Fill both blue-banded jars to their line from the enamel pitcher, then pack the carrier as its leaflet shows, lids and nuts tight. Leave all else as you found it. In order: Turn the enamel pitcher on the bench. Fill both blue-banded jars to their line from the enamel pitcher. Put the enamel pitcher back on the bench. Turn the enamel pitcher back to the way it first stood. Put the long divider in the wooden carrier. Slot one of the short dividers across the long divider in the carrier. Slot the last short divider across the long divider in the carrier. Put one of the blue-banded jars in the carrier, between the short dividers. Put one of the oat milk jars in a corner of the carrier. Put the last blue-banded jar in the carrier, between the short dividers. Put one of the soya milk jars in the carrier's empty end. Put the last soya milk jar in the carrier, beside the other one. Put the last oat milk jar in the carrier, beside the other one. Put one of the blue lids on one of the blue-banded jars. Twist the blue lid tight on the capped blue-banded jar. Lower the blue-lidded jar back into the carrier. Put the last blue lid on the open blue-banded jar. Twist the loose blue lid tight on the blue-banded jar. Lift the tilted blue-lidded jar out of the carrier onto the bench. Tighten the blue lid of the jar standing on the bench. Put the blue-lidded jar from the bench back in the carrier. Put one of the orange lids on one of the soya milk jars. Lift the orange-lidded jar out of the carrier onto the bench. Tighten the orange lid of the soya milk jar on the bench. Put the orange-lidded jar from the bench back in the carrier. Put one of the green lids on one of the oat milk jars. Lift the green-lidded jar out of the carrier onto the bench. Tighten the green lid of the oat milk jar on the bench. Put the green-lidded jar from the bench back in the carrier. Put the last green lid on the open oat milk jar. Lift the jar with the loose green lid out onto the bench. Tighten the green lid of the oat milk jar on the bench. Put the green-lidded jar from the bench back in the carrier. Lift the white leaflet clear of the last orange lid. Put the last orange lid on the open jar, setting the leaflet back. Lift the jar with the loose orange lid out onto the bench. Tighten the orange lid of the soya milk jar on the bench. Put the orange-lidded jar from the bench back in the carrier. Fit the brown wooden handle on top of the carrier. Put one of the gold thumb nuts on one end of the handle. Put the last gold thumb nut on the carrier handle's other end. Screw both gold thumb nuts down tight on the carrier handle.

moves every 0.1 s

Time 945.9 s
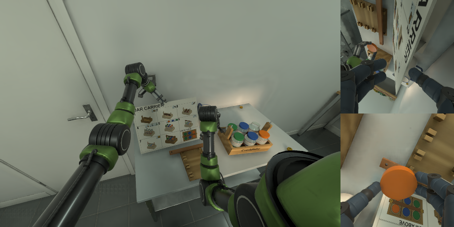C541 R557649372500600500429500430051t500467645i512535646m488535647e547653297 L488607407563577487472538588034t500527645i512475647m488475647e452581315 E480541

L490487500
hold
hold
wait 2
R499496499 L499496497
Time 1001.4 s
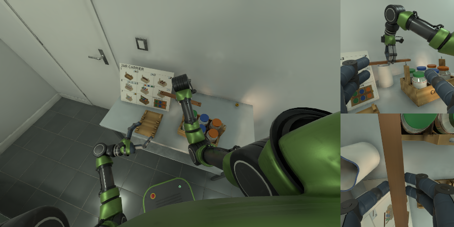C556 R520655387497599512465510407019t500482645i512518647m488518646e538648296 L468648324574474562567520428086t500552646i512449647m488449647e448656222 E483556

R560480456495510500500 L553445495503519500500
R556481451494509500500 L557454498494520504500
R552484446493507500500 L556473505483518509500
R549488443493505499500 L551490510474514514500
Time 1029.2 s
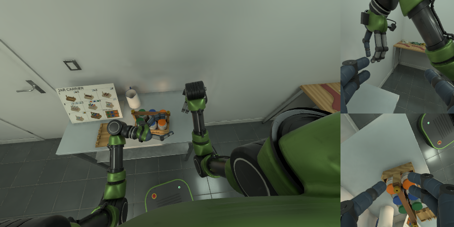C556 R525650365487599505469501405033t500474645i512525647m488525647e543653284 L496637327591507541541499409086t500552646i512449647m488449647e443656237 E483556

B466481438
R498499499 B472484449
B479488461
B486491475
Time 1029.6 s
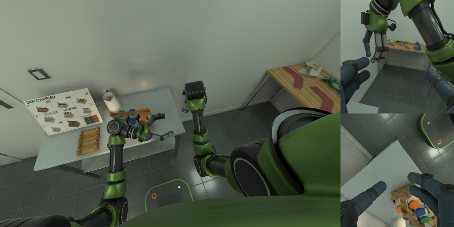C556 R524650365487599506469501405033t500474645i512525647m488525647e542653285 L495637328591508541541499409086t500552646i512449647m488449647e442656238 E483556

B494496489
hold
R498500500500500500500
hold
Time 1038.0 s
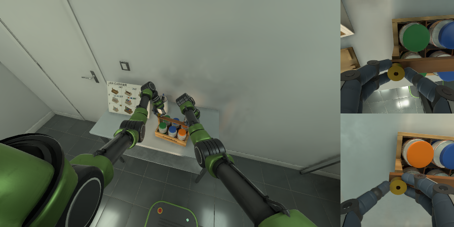C549 R538684384500600501403500524017t500482645i512515646m488516646e540620303 L479684408500600500584500445017t500518645i512483646m488484646e457623330 E515549

Rt500498500i500502500m500502500 L501498499t500502500i500498500m500498500
R501499498500501500500t500497500i500503500m500503500 L501498498500502500500t500503500i500497500m500497500
Li500497500
hold
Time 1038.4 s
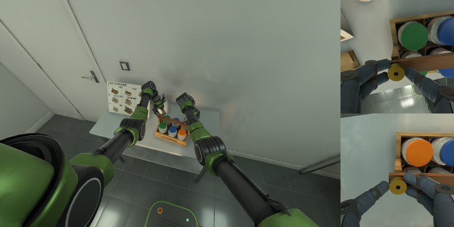C549 R538684384500600500404500527023t500479645i512518647m488519646e540618304 L480683408500600500582500442023t500521645i512481646m488481647e457621331 E515549

Rt500501500 L501499498
R501499498500496500500t500501500i500502500m500501500 L501499498500496500500
R501499499500478500500t500499500i500503500 L501499499500478501500
R501499499500457501500m500502500 L500499499500457501500
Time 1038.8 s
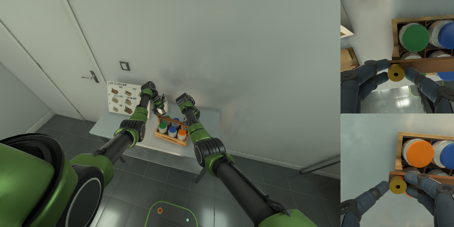C549 R538684384500600500401500514024t500479645i512520647m488520646e540619303 L480684408500600500589500454024t500521645i512480646m488480647e457622330 E515549

R501499498501441500500 L500499498500442500500
R501498497501436500500 L501498498501436500500i500499500m500499500
R501499497501434499500 L501498497501434499500t500501500
R501499498501434499500 L501499498501434500500m500498500
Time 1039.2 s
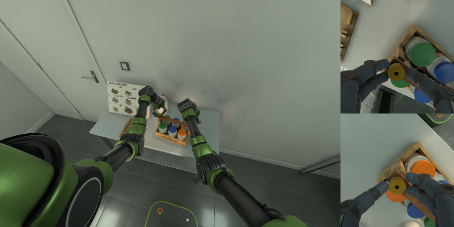C549 R538683384500600500418500442026t500478645i512521647m488521646e543633291 L479683408500600500596500527025t500522645i512479646m488480647e456635319 E515549

R501500499501434500500 L501500499501434500500i500499500
R501499500501438500500t500503500i500496500m500496500 L502499500501438500500t500496500i500504500m500504500
R501499500501456500500t500504500i500495500 L502499500501456499500
R502499500501477500500i500495500m500495500 L501499499501476499500t500495500i500504500m500505500
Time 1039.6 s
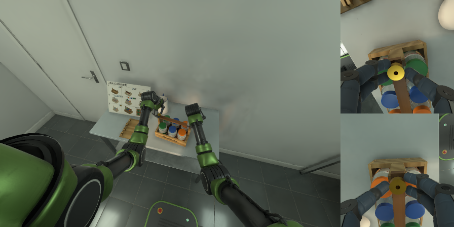C549 R538683385500600500470500405020t500481645i512518647m488518646e547640283 L479683409501600500560500580020t500519645i512482646m488482647e457642310 E515549

Rt500500501i500499500m500499500 Lt500498500i500501500m500502500
R500499499t500503499i500498499m500498499 L500499499t500495498i500503499m500504499
Rt500506497i500496498m500496498 Lt500492497i500506498m500506498
R500499498500504500500t500503498i500498499m500498499 L500499499500504501500t500492496i500507497m500506497
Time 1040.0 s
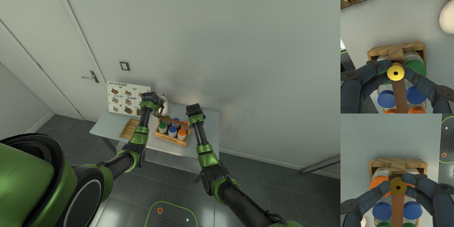C549 R538684385500600500473500404017t500482644i512516646m488517646e548641283 L480683408501600500557499582017t500517645i512483646m488483646e458642309 E515549

R501499498500522500500t500503499i500498499m500497499 L500499498500522501500t500494498i500505498m500505498
R501499498500542500500t500504499i500497499 L500499498500543501500i500505499
R500499498500558500500t500505499m500496499 L500498498500559500500m500504499
R500499498500565500500 L500498498500565500500t500493498i500505499m500505499
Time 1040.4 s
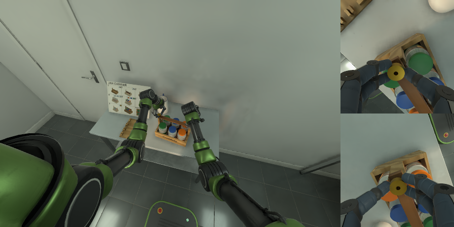C549 R538684384499600500431500427017t500482645i512515646m488517646e545638286 L479684408499600500589501546017t500517645i512483646m488484646e456639313 E515549

R500499498500566500500t500506498i500497499m500496499 L500498498500567499500t500492497i500506498
R501499498500567500500t500507498i500496499m500495499 L501498498500567499500t500491497i500506498m500506498
R501499498500566499500t500508498i500495499 L501498499500567499500
R501498498500563499500t500506498i500496499m500496499 L501498499500563499500t500493498i500505498m500505498
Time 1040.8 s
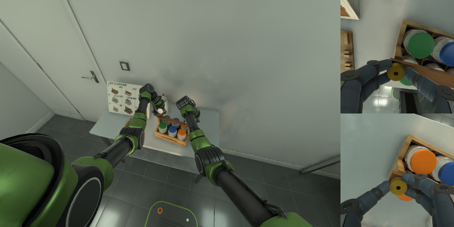C549 R538684384500600501400500497016t500483645i512515646m488516646e541627297 L479684408499600501595501470016t500517645i512484646m488484646e456629325 E515549

R501498498499544499500t500501499i500499499m500499499 L501498499499545499500t500498500i500502500m500502500
R501498498499524500500t500499500i500501500m500501500 L501498499499524499500t500501500i500499500m500499500
Rt500497500i500502500m500502500 Lt500502500i500497500m500498500
Ri500502500m500502500 L501498498t500503500i500496500m500497500
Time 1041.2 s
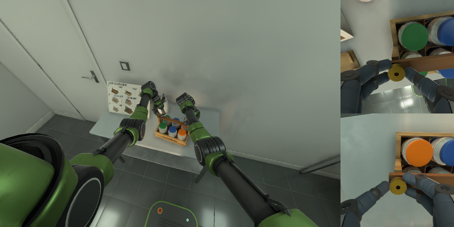C549 R538684384500600500404500527020t500480645i512517646m488518646e540618304 L480684408501600500582499443021t500520645i512482646m488482647e457621331 E515549

Ri500502500m500502500
R501499498 Lm500498500
Lt500500499m500499500
R501499498500496500500 L501499498500497501500m500499500
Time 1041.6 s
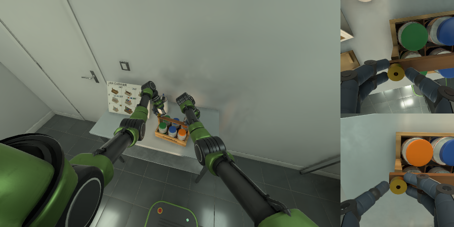C549 R538684384500600500404500527023t500479645i512519646m488519646e540618304 L480683408501600500582499443024t500521645i512480646m488480647e457621331 E515549

R501499499500478500500 L500499498500479501500t500501500i500499500m500499500
R500500499500457500500 L501499499500457501500
R500500498500441500500 L500499498500441500500m500499500
R501499497501435500500 L501498498501435499500
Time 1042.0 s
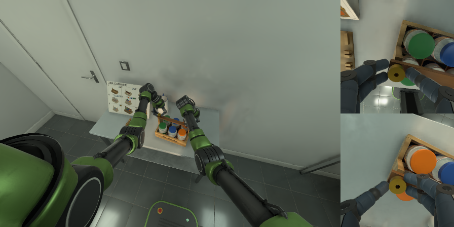C549 R538684384500600500402499478023t500479645i512519646m488519646e541626297 L479684408499600500599501488026t500522645i512479646m488479647e456628325 E515549

R501498497501434500500i500501500m500501500 L501498497501434499500
R501499498501434500500 L501499498501434500500
R501499499501434499500 L501499499500434500500
R502500500501438499500 L501499500501438500500
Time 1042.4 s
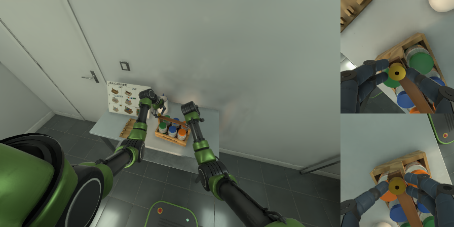C549 R538684384500600499446500416024t500479645i512520646m488520646e545638286 L479683408500600499579501561026t500522645i512479646m488479647e456639313 E515549

R501499500502456500500 L502499500501456499500
R501499499501477500500 L501499499501477500500
Ri500501500
R500499499t500499500m500501500
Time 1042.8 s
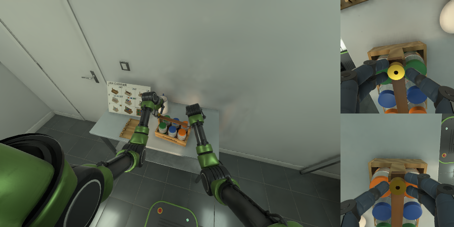C549 R538684385501600500473501404024t500479645i512520646m488520646e548641283 L479683408500600500558500582026t500522645i512479646m488479647e458642309 E515549

Rt500499501
Rt500502501i500497501m500497501 Lt500497500i500504500m500504500
Rt500504501 Lt500496500m500505500
Rt500505500i500496500m500496500 Li500504500m500505500
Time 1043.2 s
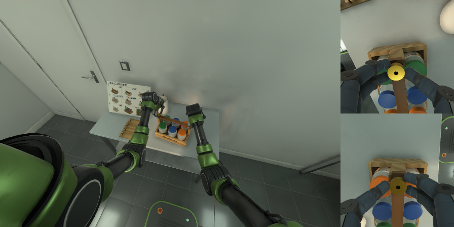C549 R538684385500600500473500404020t500481646i512518647m488519647e548641283 L479683408500600500558500582020t500519645i512482646m488482647e458642309 E515549

Rt500503499 Lt500499500i500501500m500501500
Rt500506497i500495498m500495498 Lt500497499i500503499m500503499
Rt500509496i500493497m500493497 Lt500493497i500505498m500506497
R501499498500503500500t500509497 L501499499500503500500t500492497i500506498m500507497
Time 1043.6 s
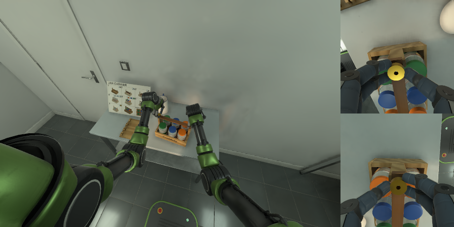C549 R538684385500600500473500404016t500483645i512516646m488516646e548641282 L479683408500600500558500582017t500518644i512483646m488483646e458642309 E515549

R501499498500521501500i500494498m500494498 L501499498500521500500t500492497i500506498m500507498
R501499498500543501500 L500498498500543500500
R500499498500559500500 L500498498500559500500i500506498
R500498498500565500500 L500499498500565499500
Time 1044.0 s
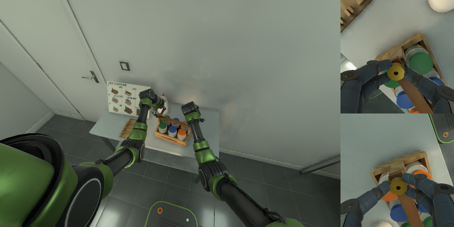C549 R538684384499600500431499427016t500483645i512516646m488516646e545638286 L479684408499600500589501545016t500517644i512484646m488484646e456639313 E515549

R500498498500566499500 L500499498500566499500
R500498498500567499500 L500498498500567499500
R500498498500567499500 L500498499500567499500
R501498498500563500500t500507498i500496499m500496499 L501498499500563499500t500494499i500504499m500504499
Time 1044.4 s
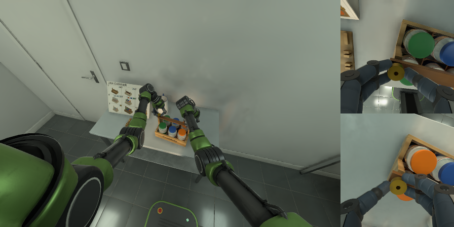C549 R538684384500600501400500497016t500483645i512516646m488516646e541627297 L479684408500600501595501469016t500517644i512484646m488484646e456629325 E515549

R501498498500545500500t500502500i500499500m500499500 L501498498499545499500t500498500i500501500m500501500
Rt500499500i500501500m500501500 Lt500501500i500499500m500499500
R501498498499508500500t500498500i500502500m500502500 Lt500502500i500498500m500498500
Rt500497500i500503500m500503500 Li500498500m500498500
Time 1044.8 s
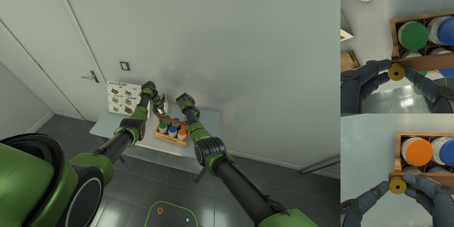C549 R538684384500600501404500527020t500480645i512518646m488517646e540619303 L480683408501600500582499443020t500520645i512482646m488482647e457621331 E515549

Li500498500
hold
hold
R501499498500496500500 L501499498501497500500
